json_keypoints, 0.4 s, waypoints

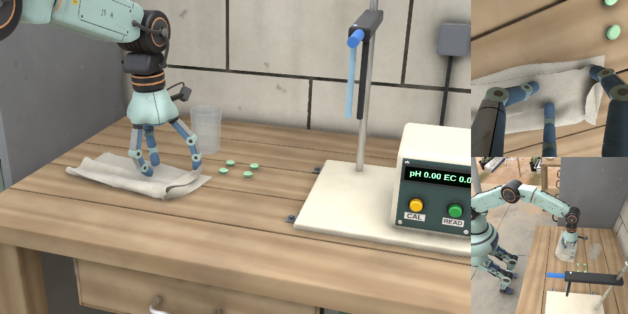R 630 -138 24, 2 -6 -100, -76 -65 2, 67, tips 0 -26 146, 63 36 146, -22 13 147. Camera -298 -609 463, 88 30 -38, 32 -95 0
{"arm": {"points": [627.5, -131.7, 144.1, 663.4, -110.3, 23.5, 597.1, -166.6, 25.2], "thumb": [0.0, -26.3, 146.2], "index": [63.1, 36.2, 146.4], "middle": [-22.0, 12.6, 146.7]}}

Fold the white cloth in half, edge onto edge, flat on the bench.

{"arm": {"points": [623.4, -137.6, 161.9, 654.8, -120.4, 41.4, 597.2, -168.3, 42.8], "thumb": [0.0, -26.1, 146.2], "index": [45.5, 26.5, 146.4], "middle": [-22.7, 12.7, 146.4]}}
